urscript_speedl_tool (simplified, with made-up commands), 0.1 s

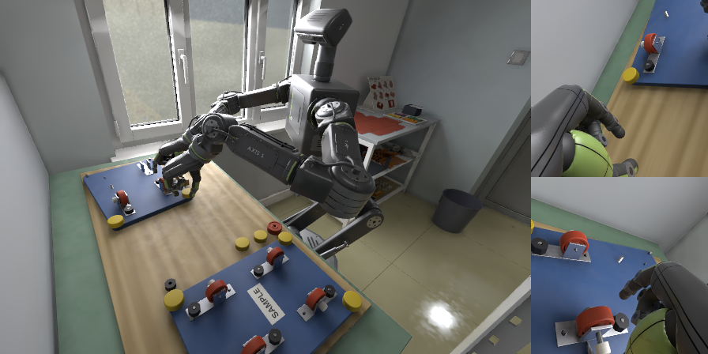R -320 471 760, -18 98 -12, -97 -19 -13, 48, tips 15 4 124, 15 90 125, 6 43 74, -10 40 66, -21 39 60. L -189 389 528, 0 100 0, 100 0 -2, 14, tips 15 -26 124, 15 -67 125, 6 -43 74, -9 -40 66, -21 -39 59. Base. Camera 565, 4 52 85, 100 -8 0

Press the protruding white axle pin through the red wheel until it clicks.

right: speedl(in_tool([0.001, 0.008, 0.004, 0.26, -0.07, -0.61]), a=5)
right: rq_move(126)
right: set_thumb([0.000, 0.000, 0.000])
right: set_index([0.000, 0.000, 0.000])
right: set_middle([0.000, 0.000, 0.000])
right: set_ring([0.000, 0.000, 0.000])
right: set_little([0.000, 0.000, 0.000])
left: speedl(in_tool([0.000, 0.000, 0.000, 0.00, 0.00, 0.00]), a=5)
left: rq_move(217)
left: set_thumb([0.000, 0.000, 0.000])
left: set_index([0.000, 0.000, 0.000])
left: set_middle([0.000, 0.000, 0.000])
left: set_ring([0.000, 0.000, 0.000])
left: set_little([0.000, 0.000, 0.000])
set_base([0.000, 0.000, 0.00])
